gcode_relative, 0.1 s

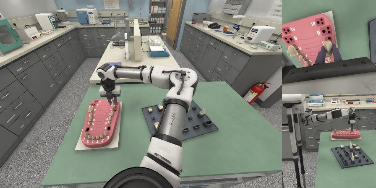R 728 141 113, 0 0 -100, 1 -100 0, 23. Base. Head -3 42. Camera 253 -5 608, 74 -5 -67, -6 -100 0

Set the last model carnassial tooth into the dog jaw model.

G91 G1 X0.2 Y-0.1 Z-6.2 A0.0 B0.0 C0.0 S0.0
